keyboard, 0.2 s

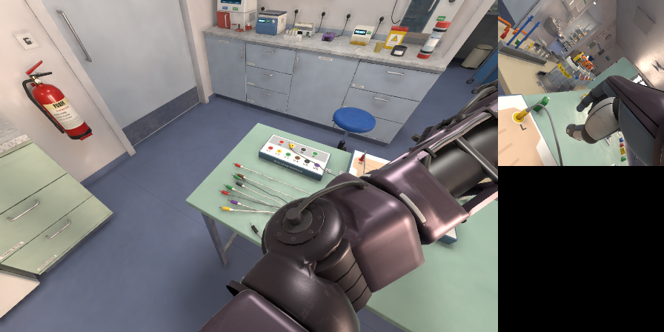R 624 414 339, 42 90 -13, 91 -42 0, 13, tips 13 21 104, 13 57 106, 5 37 62, -9 34 55, -18 33 49. Base. Head -56 48. Camera 1412, 0 74 67, 100 0 0

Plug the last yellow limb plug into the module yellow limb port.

> f2 w1 x1 thumb 1 2 0 index 0 -1 0
